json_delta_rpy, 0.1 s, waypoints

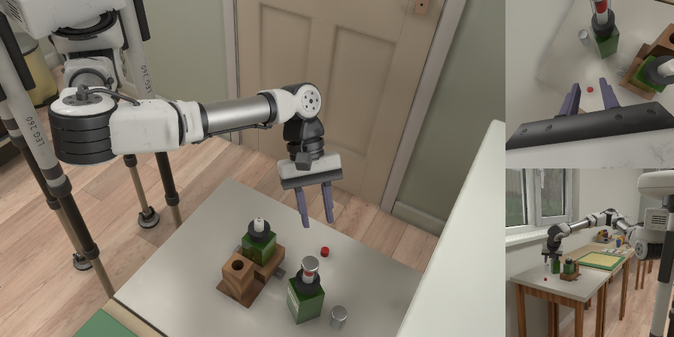R 767 131 123, 52 -24 -82, -56 -82 -11, 35. Base. Camera 1055 -293 780, -51 47 -72, 68 73 -1

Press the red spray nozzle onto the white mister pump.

{"arm": {"position": {"x": 15.1, "y": 20.3, "z": -64.2}, "rotation": {"roll": -13.1, "pitch": -9.6, "yaw": 8.8}}, "base": {"forward": 0.5, "left": 0.5, "turn_left": 0.0}}
